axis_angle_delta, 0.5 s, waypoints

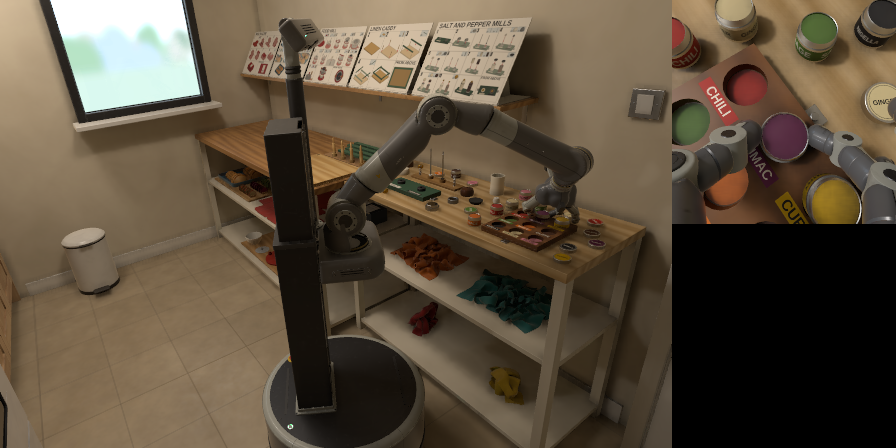R 706 54 44, 9 60 -79, 99 -12 2, 37, tips 0 -31 175, 30 94 176, 0 30 178, -30 94 176. Base. Camera 3 -1243 675, 2 91 -42, 100 -5 -8

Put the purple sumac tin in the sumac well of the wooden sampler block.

position: 0.0 -0.1 -0.1; rotation: -0.59 -0.79 -0.16 0.1; gripper: 4.8; thumb: 0.0 -0.6 0.0; index: 0.0 0.3 -0.2; middle: 0.0 0.6 0.1; ring: 0.0 0.3 -0.2
base: 0.0 0.0 0.1
